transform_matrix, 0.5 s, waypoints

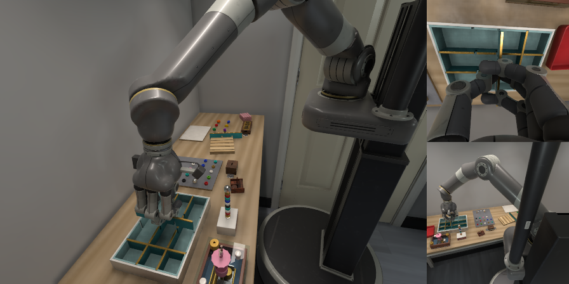R 414 593 90, 5 8 -100, -21 97 7, 0, tips 0 -10 175, 30 -18 148, 0 12 176, -30 -18 147. Camera 121 849 485, 42 -77 -48, -89 -46 -5
matrix: -0.975 -0.215 0.048 0.414 -0.210 0.974 0.084 0.593 -0.065 0.071 -0.995 0.090; gripper: 0.000; thumb: 0.000 -0.010 0.175; index: 0.030 -0.018 0.148; middle: 0.000 0.012 0.176; ring: -0.030 -0.018 0.147

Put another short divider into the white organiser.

matrix: -0.976 -0.215 0.045 0.414 -0.208 0.970 0.123 0.590 -0.070 0.111 -0.991 0.080; thumb: 0.000 0.001 0.169; middle: 0.000 -0.001 0.171; ring: -0.030 -0.019 0.147
